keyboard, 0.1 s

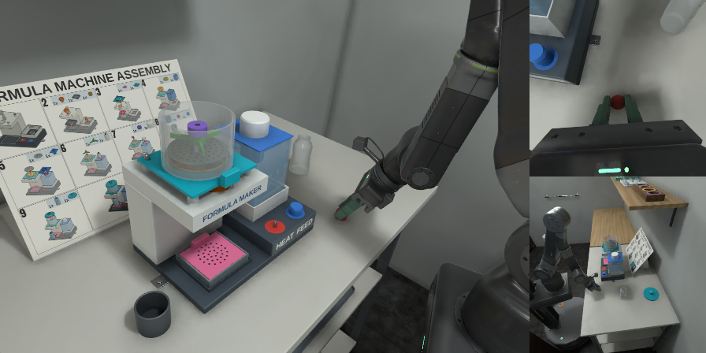R 225 495 657, -45 87 23, 46 0 89, 26. Base. Camera 516, 5 54 84, 100 -9 0

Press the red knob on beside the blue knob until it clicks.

> a1 r5 x10
